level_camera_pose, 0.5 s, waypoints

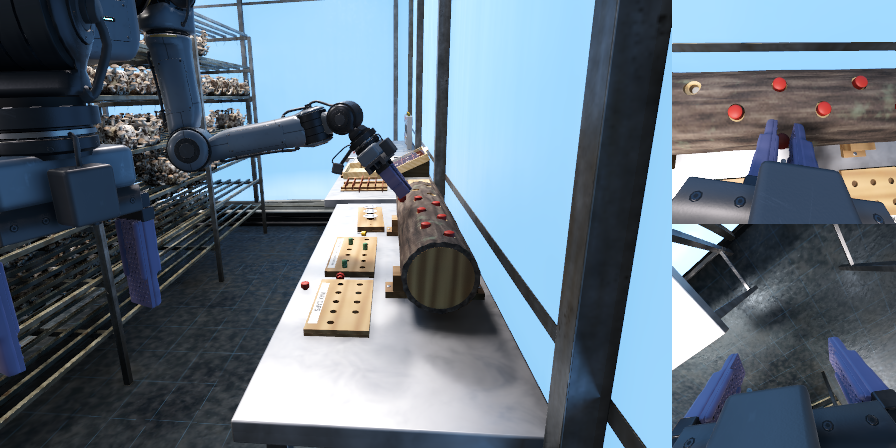R -193 149 292, 0 100 0, -50 0 -87, 94. L 144 203 967, 60 78 -17, -32 4 -95, 16. Base. Camera 381, -1 28 96, 100 4 0
R452537323500600500450500413094 L536551492560578483468504405016 B500500500

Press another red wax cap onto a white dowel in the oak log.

L554548513564576491486501401001
